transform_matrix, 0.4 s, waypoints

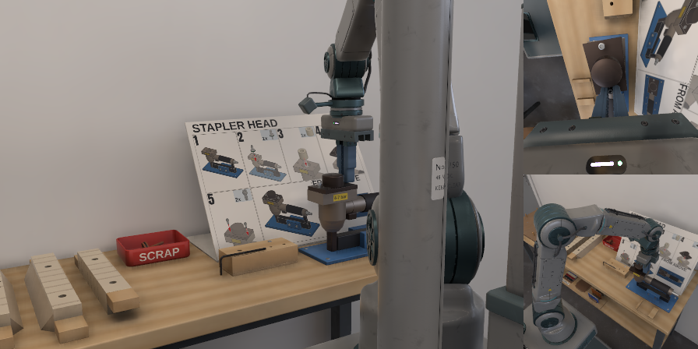R 468 -202 157, -1 0 -100, 100 0 -1, 7. Camera -392 457 355, 87 -47 -18, -48 -88 -3
matrix: -0.002 1.000 -0.012 0.468 1.000 0.002 0.000 -0.202 0.000 -0.012 -1.000 0.157; gripper: 0.007

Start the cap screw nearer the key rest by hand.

matrix: -0.003 1.000 -0.011 0.468 1.000 0.003 0.000 -0.202 0.000 -0.011 -1.000 0.155; gripper: 0.000
